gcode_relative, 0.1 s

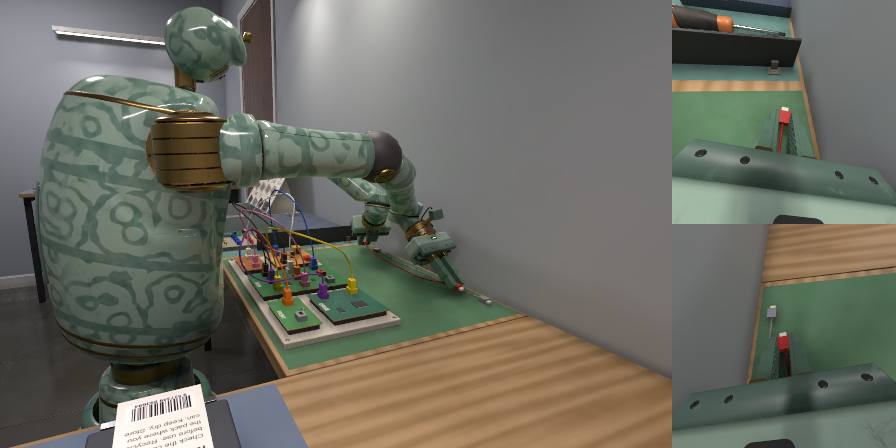R 630 -195 829, 14 -74 -65, -98 -19 0, 15. L 635 224 829, 20 73 -66, 96 -26 0, 15. Base. Camera 48 -824 1121, 41 89 -20, 91 -42 1

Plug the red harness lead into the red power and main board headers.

T1 G91 G1 X-3.5 Y4.6 Z19.3 A3.9 B1.1 C3.6 S0.0
T2 G91 G1 X-4.2 Y-4.1 Z19.5 A-4.1 B1.4 C-3.9 S0.0
